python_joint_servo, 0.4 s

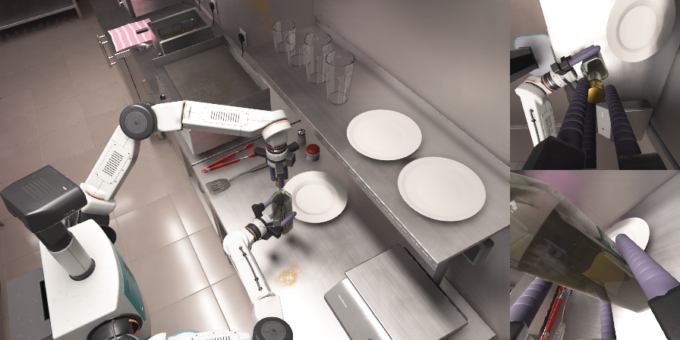R joints 77 20 78 103 -32 73 79, 702 129 150, 91 38 -17, 38 -92 -1, 87. L joints 136 12 39 70 117 95 102, 691 109 333, 0 -1 -100, 99 16 0, 31. Torso joints 818. Camera 319 -718 1406, 22 63 -74, 90 -43 -10
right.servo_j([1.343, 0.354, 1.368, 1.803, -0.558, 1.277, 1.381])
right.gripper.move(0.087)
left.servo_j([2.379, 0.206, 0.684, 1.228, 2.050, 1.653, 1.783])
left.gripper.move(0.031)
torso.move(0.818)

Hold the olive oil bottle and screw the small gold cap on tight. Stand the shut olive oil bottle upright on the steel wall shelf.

right.servo_j([1.347, 0.356, 1.368, 1.807, -0.555, 1.278, 1.374])
right.gripper.move(0.077)
left.servo_j([2.344, 0.241, 0.758, 1.230, 1.954, 1.692, 1.118])
left.gripper.move(0.022)
